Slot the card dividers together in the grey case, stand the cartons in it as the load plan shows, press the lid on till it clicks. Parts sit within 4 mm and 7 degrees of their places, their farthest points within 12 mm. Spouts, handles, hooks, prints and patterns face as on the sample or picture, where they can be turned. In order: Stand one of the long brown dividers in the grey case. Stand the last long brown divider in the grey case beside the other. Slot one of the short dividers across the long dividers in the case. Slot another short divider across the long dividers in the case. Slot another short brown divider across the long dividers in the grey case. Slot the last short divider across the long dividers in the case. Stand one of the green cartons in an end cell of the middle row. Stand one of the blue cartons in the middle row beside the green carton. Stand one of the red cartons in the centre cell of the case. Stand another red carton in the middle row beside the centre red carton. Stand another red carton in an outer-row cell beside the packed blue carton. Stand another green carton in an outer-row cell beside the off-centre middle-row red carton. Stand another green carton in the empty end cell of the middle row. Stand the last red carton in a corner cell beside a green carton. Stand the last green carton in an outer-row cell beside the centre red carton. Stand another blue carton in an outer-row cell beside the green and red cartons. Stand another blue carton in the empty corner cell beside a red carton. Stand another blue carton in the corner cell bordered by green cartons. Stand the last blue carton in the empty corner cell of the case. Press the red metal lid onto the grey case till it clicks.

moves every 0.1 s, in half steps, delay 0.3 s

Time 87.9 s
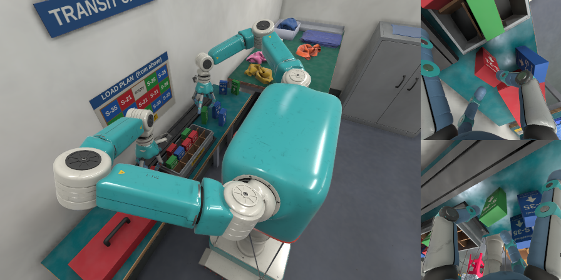C547 R490662459497598483598500481048t500469623i593500611m500531624r404500608e557588493 L441661365497599484598500482026t500520623i596500609m500480624r404500609e438586305

R502522497t500505500m500494500
R504526498t500505500m500494500
R503524500t500501500m500498499
R501514498t500504499i502500498m500493498r501500501
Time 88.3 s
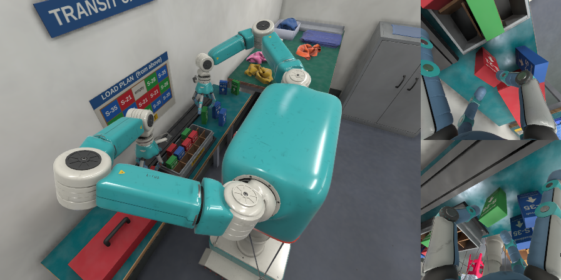C547 R490664459497599483598500481044t500471623i593500611m500529624r404500608e557589493 L441661365497599484598500482026t500520623i596500609m500480624r404500609e438586305

Rt500503500i503500497m500498500r499500500
Rt500503499i502500498m500495499r501500501
Rt500500501i504500497m500501501r499500500
Rt500503500m500497500
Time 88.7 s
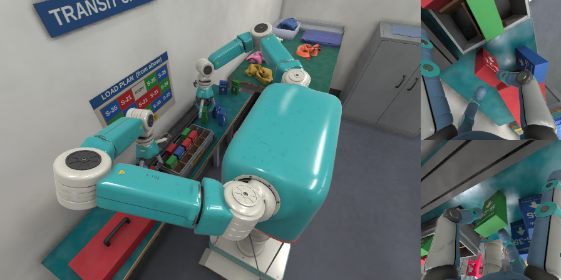C547 R490668459497598483598500481034t500476623i593500612m500523623r404500608e556591493 L441661365497599484598500482026t500520623i596500609m500480624r404500609e438586305

Rt500504501m500496501
Rt500505500m500495500
Rt500505500m500495500
Rt500505500m500494500r499500499
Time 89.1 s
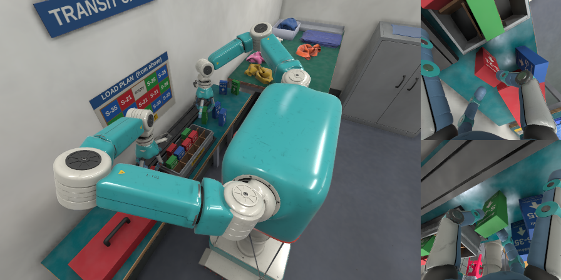C547 R490668459497599483598500481027t500479623i594500610m500520623r404500609e556591493 L441661365497599484598500482026t500520623i596500609m500480624r404500609e438586305

Rt500502500m500499500
Rt500503498i500500499m500494497r501500500
R503490500i499500501r502500501
R501478498t500505498i498500502m500492497r502500502
R501440498r501500501
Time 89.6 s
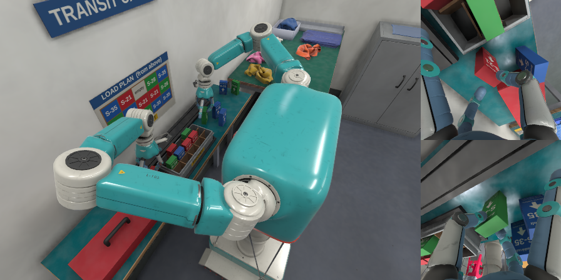C547 R490668459497599483598500481021t500483624i595500610m500517624r405500610e556591493 L441661365497599484598500482026t500520623i596500609m500480624r404500609e438586305

R502406494500502500500i499500501m500494498
R495390472498506496500e499452484
R486394446495514489500e473452476
R475428414493522483500e440466467
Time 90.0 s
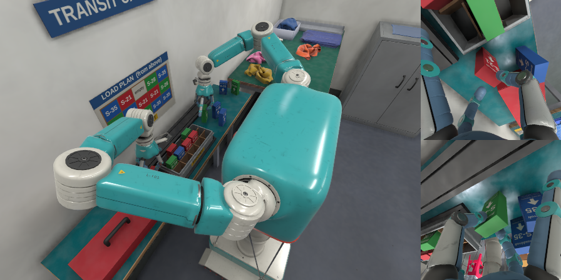C547 R490656459496599483598500480019t500483623i592500612m500516624r409500613e558586493 L441661365497599484598500482026t500520623i596500609m500480624r404500609e438586305

R467466394491526479500e418478460
R469488398491526479500
R475498414494524481500
R485524441495516487500
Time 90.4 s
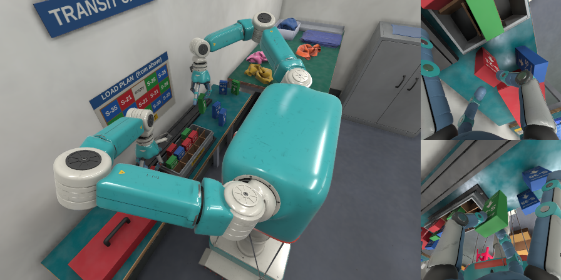C547 R486641445504598480594490469019t500483623i592500612m500516624r409500613e547578486 L441661365497599484598500482026t500520623i596500609m500480624r404500609e438586305

R491544464497508493500
R496548485500504497500
R501538496
R503520500
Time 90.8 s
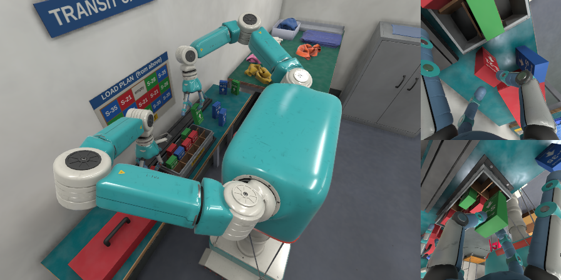C547 R482646428513596474586476456019t500483623i592500613m500516624r409500613e535580480 L441661365497599484598500482026t500520623i596500609m500480624r404500609e438586305

hold
hold
hold
R502504501 L500510500t500504500m500497500
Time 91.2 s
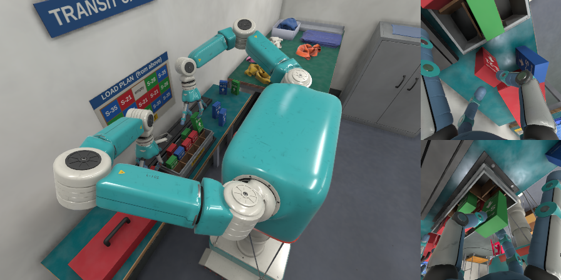C547 R481651427513596474586476455019t500483623i592500613m500516624r409500613e534583480 L441661365497599484598500482026t500520623i596500609m500480624r404500609e438586305

R500510500 L500522500
R496512502 L501526498t500503500
R495510504 L501522498
R500510500502500504500 L503512500
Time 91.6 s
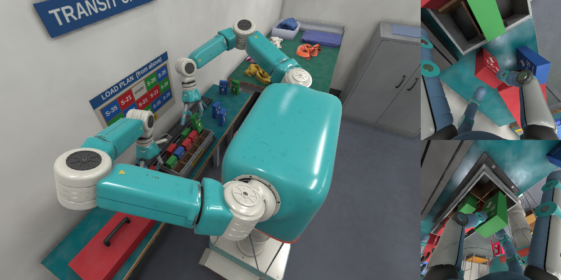C547 R481653427513596474586476455019t500483623i592500613m500516624r409500613e533583480 L441663365497599484598500482031t500522623i596500609m500478624r404500609e438588305

R509514494505500511500 L503502500
R520522489511500520500
R525532488515500528500
R522538489513500524500
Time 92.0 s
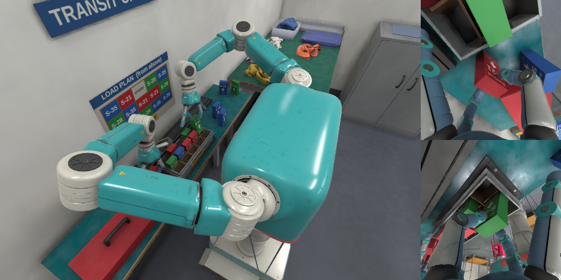C547 R481657427508597476587482455019t500483623i592500613m500516624r409500613e533584480 L441667365497599484598500482033t500523623i596500609m500477624r404500609e437590306

R516538491509500516500e500496497
R506530495504500508500
R502518497502500504500
hold
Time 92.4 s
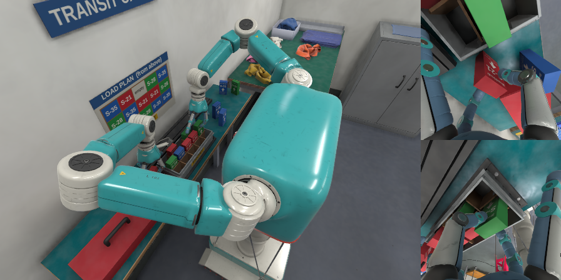C547 R485665425493598484589499454019t500484623i592500613m500516624r409500613e536582481 L441667365497599484598500482033t500523623i596500609m500477624r404500609e437590306

R501500498
hold
hold
R503498500498500503500
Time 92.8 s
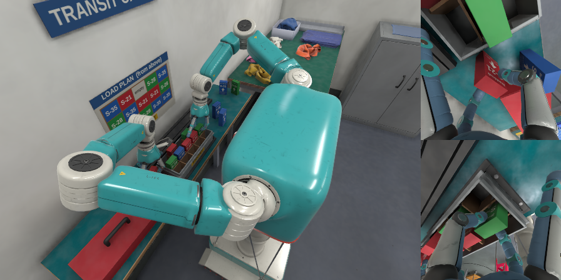C547 R485667425492598485589500454019t500484623i592500613m500516624r409500613e535583481 L441667365497599484598500482033t500523623i596500609m500477624r404500609e437590306

R503498500497498505500
R503498500498498503500
hold
hold
